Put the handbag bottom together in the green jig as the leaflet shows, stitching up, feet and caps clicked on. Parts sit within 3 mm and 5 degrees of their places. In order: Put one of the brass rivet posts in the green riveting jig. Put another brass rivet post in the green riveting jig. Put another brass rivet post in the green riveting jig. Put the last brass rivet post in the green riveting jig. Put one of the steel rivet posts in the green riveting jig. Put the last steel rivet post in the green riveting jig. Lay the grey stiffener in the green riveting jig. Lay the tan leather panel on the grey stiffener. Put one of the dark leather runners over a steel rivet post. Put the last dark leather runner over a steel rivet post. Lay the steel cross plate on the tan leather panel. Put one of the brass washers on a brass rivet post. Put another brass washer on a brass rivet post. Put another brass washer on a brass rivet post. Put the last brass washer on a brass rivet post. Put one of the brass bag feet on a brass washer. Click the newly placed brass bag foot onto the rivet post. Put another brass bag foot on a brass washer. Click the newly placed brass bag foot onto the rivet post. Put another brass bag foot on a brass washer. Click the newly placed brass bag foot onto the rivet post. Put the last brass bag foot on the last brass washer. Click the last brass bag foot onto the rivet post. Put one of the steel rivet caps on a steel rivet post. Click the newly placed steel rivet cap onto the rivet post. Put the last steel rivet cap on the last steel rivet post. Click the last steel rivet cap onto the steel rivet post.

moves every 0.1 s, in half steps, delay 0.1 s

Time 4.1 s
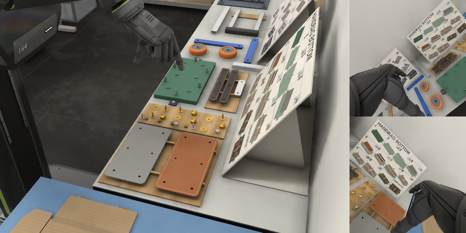C538 R490602429500600500595500468061t513489603i513589604m505537562r492534556l482533550e410551387 L509591557500600500405500532061t513511603i513411604m505463562r492466556l482467550e432564613

L498504504497498501500
L502514508492494502500
L510530515484488505500
L518550517477482508500e513562514
L525570509471480512500e523584512
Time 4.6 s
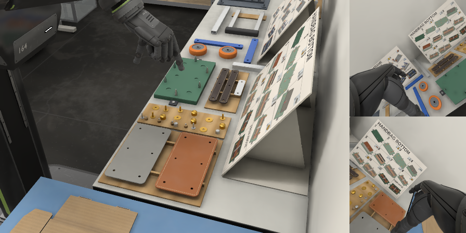C538 R490602429500600500595500468061t513489603i513589604m505537562r492534556l482533550e410551387 L511595559497600492403500526061t513511603i513411604m505463562r492466556l482467550e433570615

L531588489466480516500e538602505
L534604459464482519500e554616493
L537612420465488522500e575628475
L537612377469494524500e595618451
L533602331474504522500e614598425
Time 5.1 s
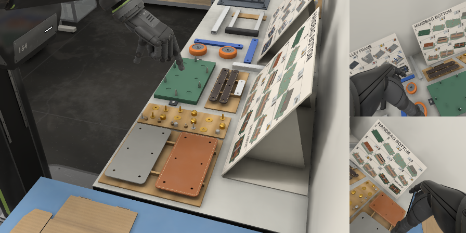C538 R491602430500600500595500468061t513489603i513589604m505537562r492534556l482533550e410551387 L518617548485593466402490516061t513511603i513411604m505463562r492466556l482467550e445594612

L522586291485512519500e627572401
L506566267496518511500e631544380
L489546260507522504500e628512365
L476528268517524493500e618480355
L466514290525524484500e603448353
